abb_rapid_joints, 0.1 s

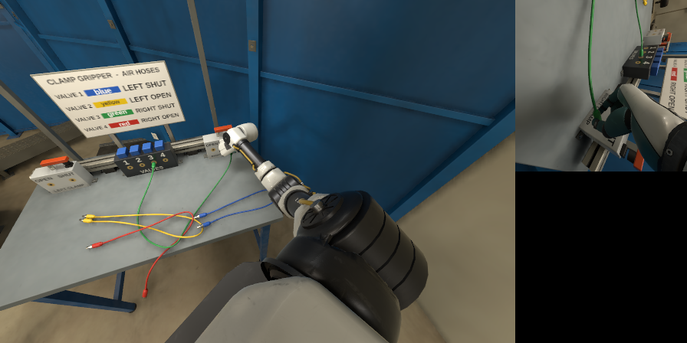R joints 28 29 71 40 -61 -90, 589 -469 66, 45 -49 -75, 49 84 -25, 3, tips 18 35 124, 16 60 125, 7 45 62, -10 43 56, -22 42 51. Torso joints 438. Base. Head -48 49. Camera 44 -63 688, 44 -49 -76, -74 -67 0
MoveAbsJ [27.6,28.7,70.8,39.7,-61.1,-89.7], vmax, fine, tool0;
g_MoveTo 2.6;
Set_thumb [17.5,34.8,124.0];
Set_index [15.6,59.7,125.2];
Set_middle [6.9,45.0,62.2];
Set_ring [-10.5,43.0,56.0];
Set_little [-21.7,41.6,51.1];
Set_torso [437.9];
Set_base [0.0,0.0,0.0];
Set_head [-48.1,49.0];

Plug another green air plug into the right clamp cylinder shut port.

MoveAbsJ [27.6,28.7,70.7,39.8,-61.0,-89.8], vmax, fine, tool0;
g_MoveTo 0.0;
Set_thumb [17.1,50.9,118.6];
Set_index [18.7,42.3,118.5];
Set_middle [6.9,45.0,62.1];
Set_ring [-10.3,42.9,55.7];
Set_little [-21.3,41.5,51.1];
